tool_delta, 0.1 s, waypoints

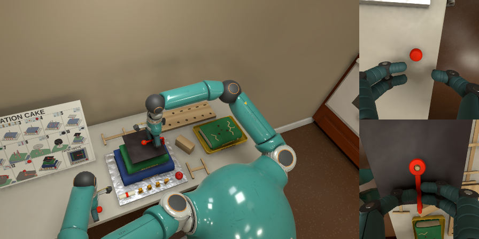R -12 950 680, 0 100 1, -39 -1 92, 5, tips 0 -12 129, 12 10 130, -12 10 130. L -229 1095 426, 0 100 -1, 41 -1 -91, 38, tips 0 28 129, 12 -27 131, -12 -27 130. Base. Camera 1133, 8 76 65, 99 -11 0

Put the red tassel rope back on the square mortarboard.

R500500503501500502497t500502499i500499500m500499500 L500500500500499500501t500500500i500500500m500501500 B500500500
